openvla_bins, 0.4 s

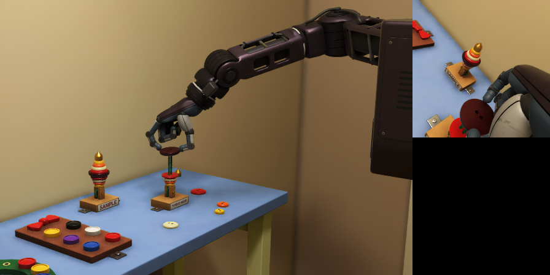R -74 29 1290, -6 100 4, -97 -7 22, 24, tips 14 15 91, 14 64 92, 5 38 53, -8 36 47, -18 35 43. Camera 424, 2 -98 -22

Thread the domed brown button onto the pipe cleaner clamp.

128 137 130 128 131 129 28 128 128 128 128 128 128 128 128 128 128 128 128 128 128 128
